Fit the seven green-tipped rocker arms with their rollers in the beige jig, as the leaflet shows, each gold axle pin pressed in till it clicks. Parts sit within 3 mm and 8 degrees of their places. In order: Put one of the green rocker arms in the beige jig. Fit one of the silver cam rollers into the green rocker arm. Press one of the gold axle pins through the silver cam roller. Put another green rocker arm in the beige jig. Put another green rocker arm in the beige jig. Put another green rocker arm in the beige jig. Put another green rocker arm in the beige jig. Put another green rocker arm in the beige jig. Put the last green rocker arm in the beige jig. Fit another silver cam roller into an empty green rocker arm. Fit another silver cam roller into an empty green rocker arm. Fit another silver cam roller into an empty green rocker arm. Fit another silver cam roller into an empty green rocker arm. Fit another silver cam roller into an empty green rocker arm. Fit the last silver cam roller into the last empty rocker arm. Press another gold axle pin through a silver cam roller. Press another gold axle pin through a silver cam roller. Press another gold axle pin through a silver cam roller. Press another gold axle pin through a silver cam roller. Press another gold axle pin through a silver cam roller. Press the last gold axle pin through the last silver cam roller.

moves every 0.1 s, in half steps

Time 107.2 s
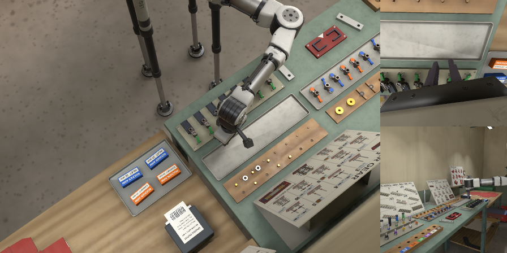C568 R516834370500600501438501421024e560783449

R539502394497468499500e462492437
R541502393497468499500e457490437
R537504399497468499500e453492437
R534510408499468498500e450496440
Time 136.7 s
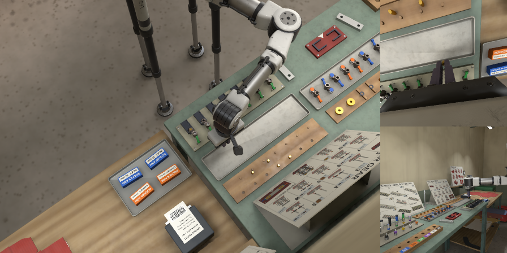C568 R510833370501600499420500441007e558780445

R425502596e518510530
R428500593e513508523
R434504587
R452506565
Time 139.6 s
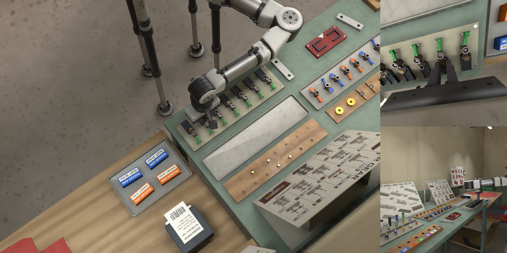C568 R493839392500600500420500441014e561786451

R500496500
R500492500
R500490500500500500486
hold
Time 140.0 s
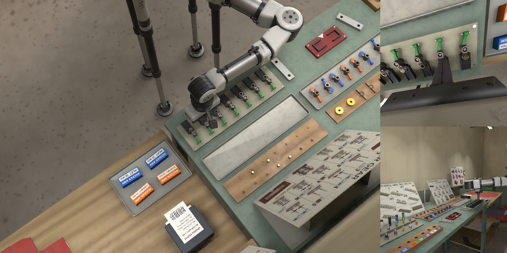C568 R493838392500600500420500441000e561786450

hold
hold
R500502500
R500506500
R500512500
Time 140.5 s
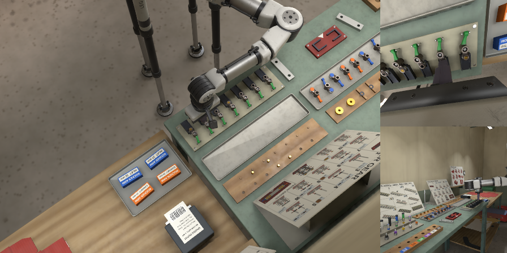C568 R493838392500600500420500441000e561786450

R500516500
R500514500
Re500498500
hold
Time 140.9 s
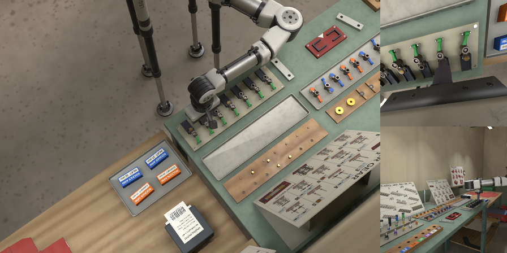C568 R493839392500600500420500441000e561787451

hold
hold
R503494497500500500516
R509480490
R532472465
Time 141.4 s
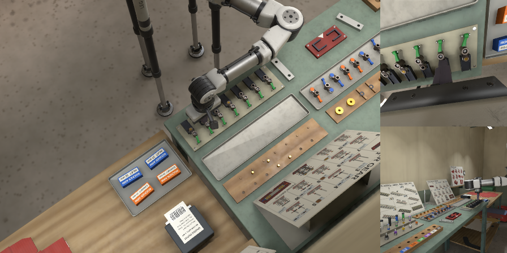C568 R494837390500600500420500441005e561785451

R554476439
R572486418e495482487
R577496409e490486480
R579500409500500500500e486488475
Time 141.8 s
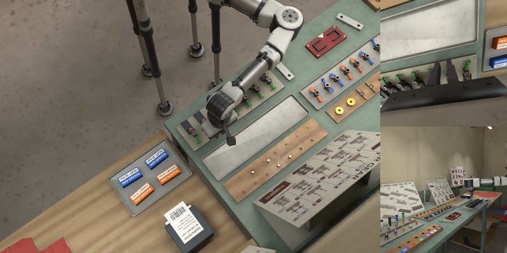C568 R509835374500600500420500441016e560782448

R580500410e482492470
R580500410e482486468
R579502409
R576504412
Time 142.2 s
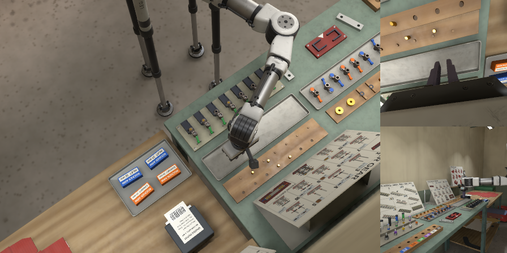C568 R524835356499600501420500441016e556780441

R571504420
R552510440
R532512460e480494475
R516514481
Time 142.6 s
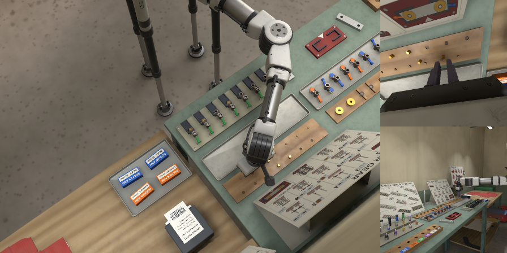C568 R534837346500600501420500441016e550780434

R505510492
R500508500
R500504500
hold
